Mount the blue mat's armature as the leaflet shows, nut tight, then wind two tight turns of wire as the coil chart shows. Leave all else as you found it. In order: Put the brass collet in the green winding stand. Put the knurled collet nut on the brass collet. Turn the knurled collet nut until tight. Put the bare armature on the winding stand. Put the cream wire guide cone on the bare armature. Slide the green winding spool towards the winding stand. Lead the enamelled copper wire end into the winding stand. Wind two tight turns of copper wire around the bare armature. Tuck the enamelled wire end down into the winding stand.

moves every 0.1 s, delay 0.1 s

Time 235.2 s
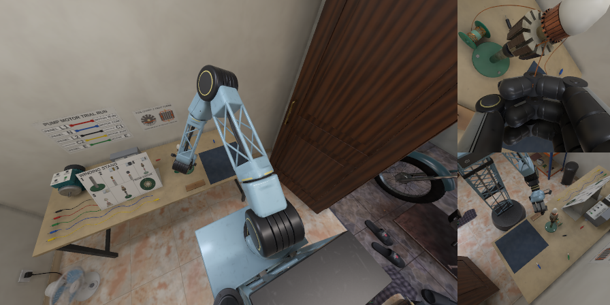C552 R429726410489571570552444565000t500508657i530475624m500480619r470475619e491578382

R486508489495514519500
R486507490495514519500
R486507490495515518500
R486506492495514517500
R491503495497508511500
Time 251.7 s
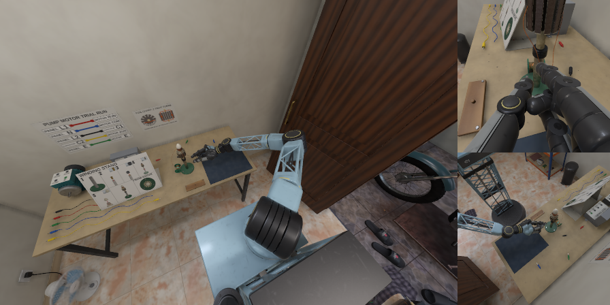C552 R439745424411544485484500599000t500488687i530511689m500501635r470511689e590657387

R501480522500501501500t500554475m500510553
R497477526500502501500t500552476m500514553
R495476527500502502500t500552475m500509552
R494476527t500551476m500513553
R495478524500501501500t500553475m500516553
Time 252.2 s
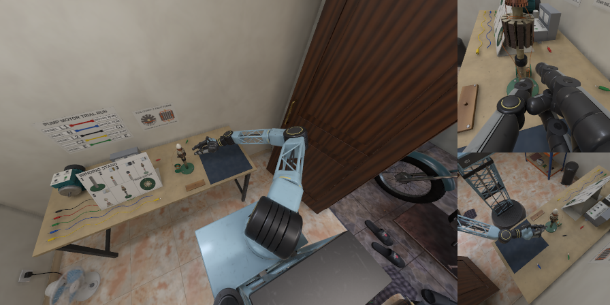C551 R439733437410542487486500599000t500487687i530511689m500500635r470511689e587652390

R497487514500501501500t500552475m500520555
Rm500515554
Rt500551475
Rm500515553
Rt500551474
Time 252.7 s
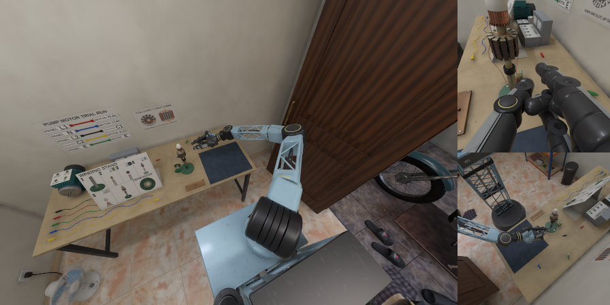C552 R437729442409541488487500599000t500489687i530511689m500498634r470511689e586651391

Rm500519555e498492502
Rt500551473e494483505
Rt500548475m500520555e492479506
Rt500549474m500521555e490478507
Rt500548473e489478507
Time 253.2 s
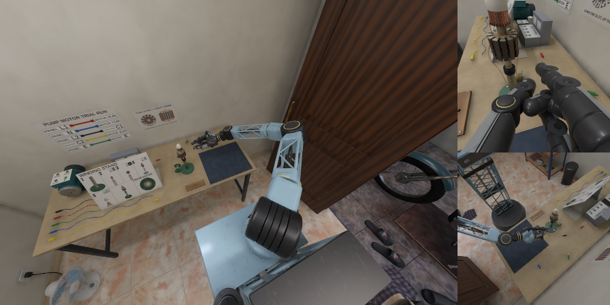C551 R437729442409540488487500599000t500492685i530511689m500497633r470511689e583643393

Rm500522556e489480506
Re488481506
Rm500523557
Rt500543475e486480506
Rt500540477m500524557
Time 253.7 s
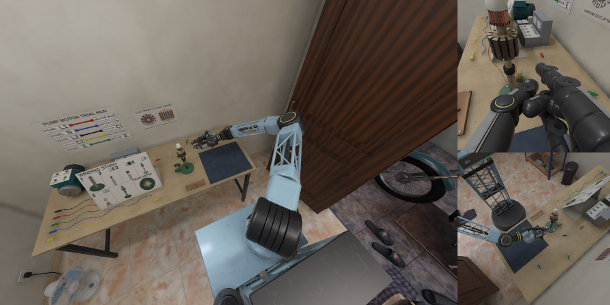C552 R437728442409540488487500599000t500497683i530511689m500496631r470511689e577632396

Rt500541477
Rt500542476
Rt500540478
Rt500542476
Rt500540478
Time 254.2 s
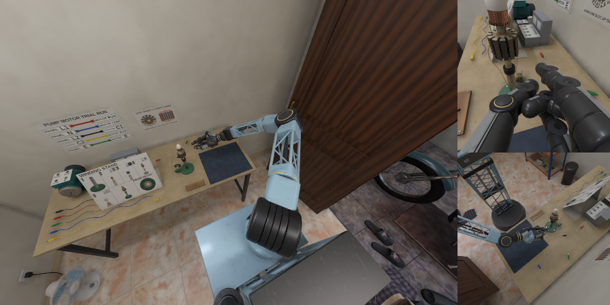C552 R437730442409540488487500599000t500497683i530511689m500495631r470511689e576632396

Rt500543475
Rt500542476
Rt500540478
Rt500542476
Rt500540478
Rt500541477
Rt500540478
Rt500541477
Rt500539479
Rt500542476
Rt500539479
Rt500542476
Rt500539478
Rt500542476
Rt500540478
Rt500542476
Rt500539478
Rt500542476
Rt500539479
Rt500538479
Rt500539479
R500497493501501497500
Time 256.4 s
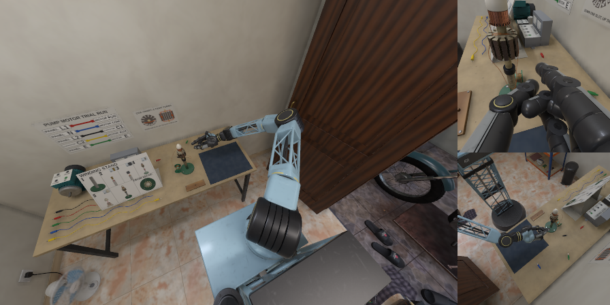C552 R437730442409541488487500599000t500497683i530511689m500495631r470511689e576632396

R500492476504503491500t500539479
R500487461506505486500
R499486454507506484500
R497488455507506484500
R492490457506506484500
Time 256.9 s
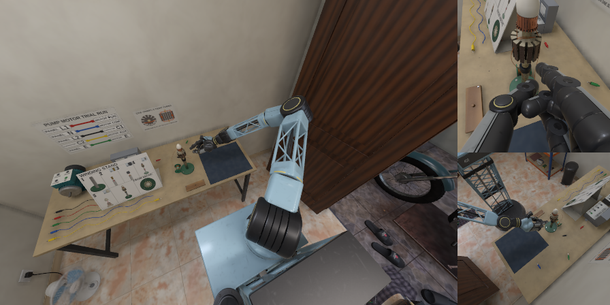C551 R437725423420561501495492600000t500497683i530511689m500495631r470511689e576609394

R486492460506506484500
R478495462506506484500
R472498465507506484500e433456501
R468500466507506484500e429468501
R466502469506506483500e429481501
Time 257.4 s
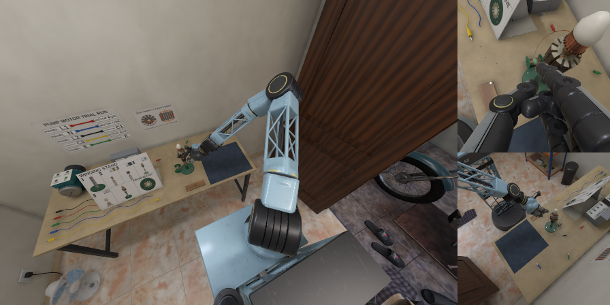C552 R427723404441579518503479598000t500497683i530511689m500495631r470511689e549587394

R464503475506506483500e430492501
R464505483506506484500e430497499
R465507493505505487500e432498496
R466509503504504489500e435498492
R466510512504504490500e441502491
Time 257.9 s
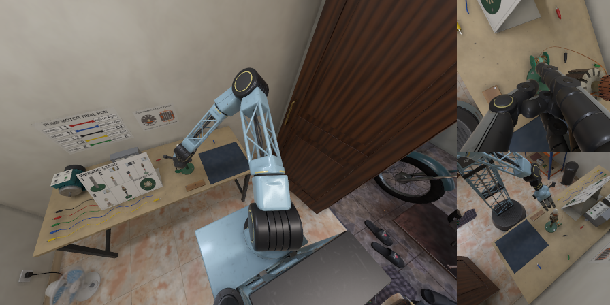C551 R410727397465588531505468595000t500497683i530511689m500495631r470511689e515585393

R466511517504504491500
R467512520504504491500
R469512522504503491500
R472511523504503492500e456512488
R476508524503502494500
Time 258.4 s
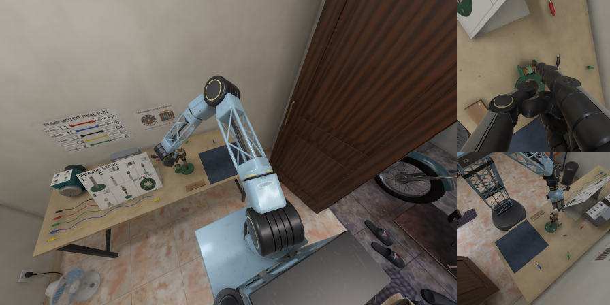C551 R394733408482590539506461592000t500497683i530511689m500495631r470511689e489590387

R481505525
R486504526
R489503526t500541478m500524558
R488503525t500542478m500522558
R488504525t500543479
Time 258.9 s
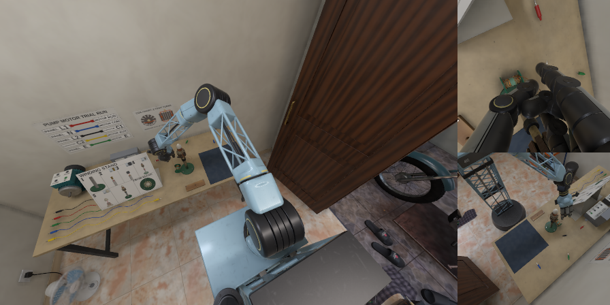C551 R385735421485590540505460592000t500496683i530511689m500495631r470511689e483597387

R489505525t500545478m500521558
R491508524t500549475m500520558
R491510523t500553472m500518557
R491512522
R491514522t500552474
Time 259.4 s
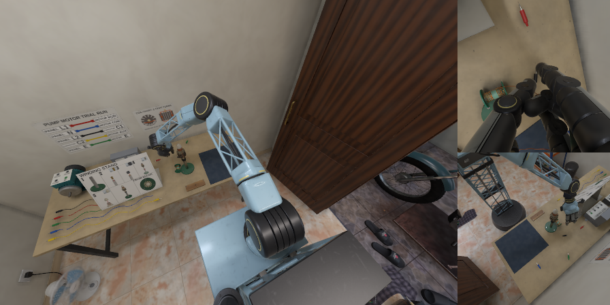C552 R379740434485590540505460592000t500493686i530511689m500499633r470511689e480607388

R492516521t500550475m500515556
R492517520t500552474
R492518520t500552475m500515555
R494515517m500516555
R497508509t500555474m500509553
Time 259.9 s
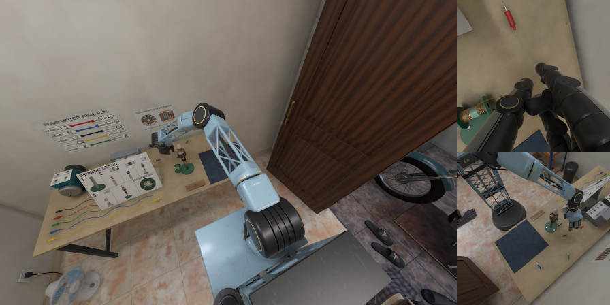C552 R375749445485590540505460592000t500487688i530511689m500499635r470511689e476621388

Rt500556475m500513554
R501499500m500512553
Rt500556475m500510552
Rt500555475m500518554
R500499500t500555476m500512553
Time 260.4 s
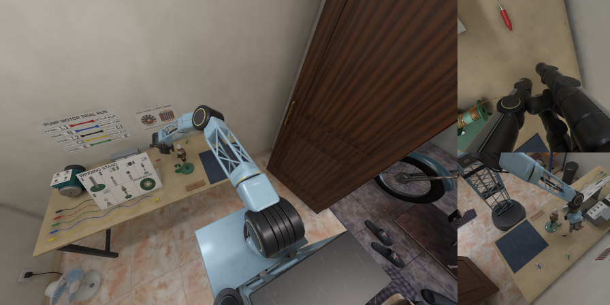C552 R375750446485590541505460591000t500486688i530511689m500500636r470511689e476621388

R500492499t500556475m500513553
R500483499t500554476m500518554
R500477500t500555475m500509552
R501477500t500554476m500511553
R500478499t500554475m500514553
